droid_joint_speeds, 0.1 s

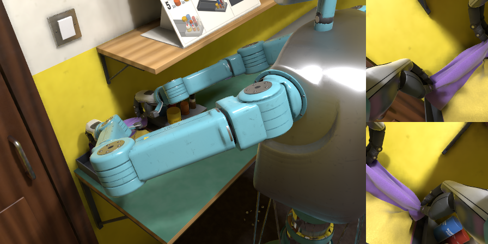R joints 71 -12 -86 55 7 -67 85, 611 120 105, 34 5 -94, 94 -1 34, 0, tips 17 43 122, 22 56 125, 4 55 124. L joints 77 58 -95 94 17 -34 80, 614 312 105, 34 -6 -94, -94 2 -35, 0, tips 15 -42 122, 20 -55 125, 4 -54 124. Torso joints 336. Base. Camera -217 738 813, 57 -57 -60, -75 -66 -9

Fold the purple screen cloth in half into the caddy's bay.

[-0.05, -0.01, 0.09, -0.01, 0.25, -0.05, -0.17, 1.00, 0.000, 0.000, 0.000, 0.000, 0.000, 0.000, 0.000, 0.000, 0.000, 0.13, 0.02, -0.18, 0.03, 0.49, -0.04, -0.30, 1.00, 0.000, 0.000, 0.000, 0.000, 0.000, 0.000, 0.000, 0.000, 0.000, 0.000, 0.000, 0.000, 0.00]
